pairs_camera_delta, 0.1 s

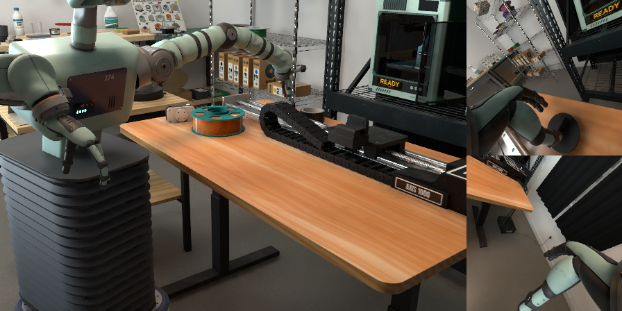R -271 35 898, 0 94 35, 88 17 -45, 81, tips 13 -11 103, 17 87 105, 3 90 105. L 227 -245 2016, 20 90 39, 6 38 -92, 48, tips 13 -9 104, 18 -69 105, 3 -70 105. Base. Camera 1273, 0 -94 -34

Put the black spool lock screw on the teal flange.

R: position x=+0 y=+0 z=+0 thumb thumb_x=+1 thumb_y=+0 thumb_z=+0 index index_x=+1 index_y=+2 index_z=+0 middle middle_x=+0 middle_y=+0 middle_z=+0 | L: position x=+0 y=+2 z=+0 rotation rx=+0.2 ry=-5.6 rz=-6.3 grip=-1 thumb thumb_x=+0 thumb_y=+0 thumb_z=+0 index index_x=+0 index_y=+0 index_z=+0 middle middle_x=+0 middle_y=+0 middle_z=+0 | base forward=+0 left=+0 turn_left=+0.0
